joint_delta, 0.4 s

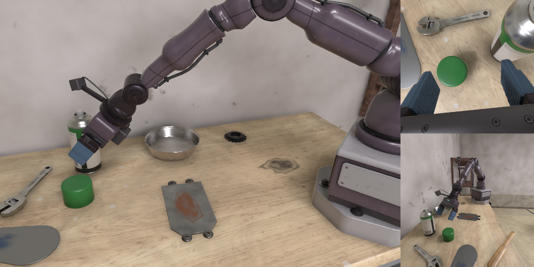R joints -33 60 -2 71 -13 9 18, 544 327 123, 58 29 -76, 45 -89 0, 87. Camera 0 697 478, 49 -74 -46, -82 -57 3

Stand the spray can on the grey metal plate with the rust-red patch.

R612455566523489523436500
